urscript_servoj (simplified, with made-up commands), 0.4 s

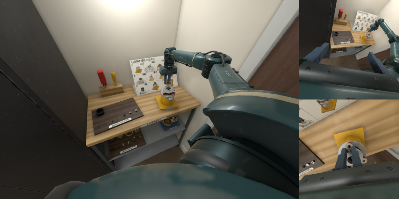R joints 89 58 -97 49 -85 84 17, 520 -551 167, 0 0 -100, -45 -89 0, 15. L joints 115 65 -41 121 -59 91 44, 295 182 587, 54 -59 -60, -60 -77 21, 110. Torso joints 488. Base. Head -38 42. Camera 95 -52 573, 58 -46 -67, -62 -78 0
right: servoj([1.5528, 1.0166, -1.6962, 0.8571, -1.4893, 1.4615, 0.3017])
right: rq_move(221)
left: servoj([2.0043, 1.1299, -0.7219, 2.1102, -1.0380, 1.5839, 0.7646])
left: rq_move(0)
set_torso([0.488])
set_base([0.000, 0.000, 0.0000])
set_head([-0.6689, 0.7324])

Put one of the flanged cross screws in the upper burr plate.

right: servoj([1.5297, 1.0124, -1.6956, 0.8495, -1.4848, 1.4398, 0.2984])
right: rq_move(232)
set_base([0.000, 0.000, 0.0006])
